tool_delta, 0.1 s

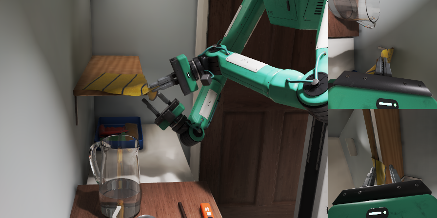R -42 335 1234, -74 -66 10, -67 74 -6, 40. L -22 256 1050, -91 40 -9, -40 -92 -5, 2. Base. Camera 618, 1 30 96, 100 -2 0

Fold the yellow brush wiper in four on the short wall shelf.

R500501501501500500491 L500500500500500500501 B500500500
